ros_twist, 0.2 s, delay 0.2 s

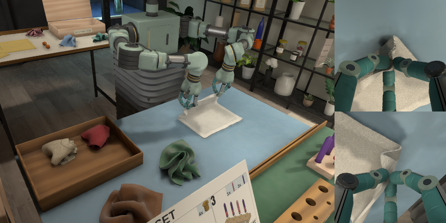R 462 -92 79, -16 0 -99, -99 -3 16, 1, tips 0 -11 145, 4 5 143, -7 5 143. L 462 130 79, -16 0 -99, 22 97 -4, 6, tips 0 12 144, 10 -2 144, -7 -7 144. Base. Camera 1205 -825 712, -65 54 -54, 61 79 6

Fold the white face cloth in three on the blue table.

right_twist: {linear: {x: 0.044, y: 0.000, z: -0.036}, angular: {x: 0.02, y: 0.29, z: 0.00}}
right_gripper: {position: 0.000}
right_thumb: {thumb_x: 0.000, thumb_y: 0.000, thumb_z: 0.000}
right_index: {index_x: 0.000, index_y: 0.000, index_z: 0.000}
right_middle: {middle_x: 0.000, middle_y: 0.000, middle_z: 0.000}
left_twist: {linear: {x: 0.046, y: 0.002, z: -0.040}, angular: {x: 0.00, y: 0.27, z: -0.01}}
left_gripper: {position: 0.000}
left_thumb: {thumb_x: 0.000, thumb_y: 0.000, thumb_z: 0.000}
left_index: {index_x: 0.000, index_y: 0.000, index_z: 0.000}
left_middle: {middle_x: 0.000, middle_y: 0.000, middle_z: 0.000}
cmd_vel: {linear: {x: 0.000, y: 0.000}, angular: {z: 0.00}}
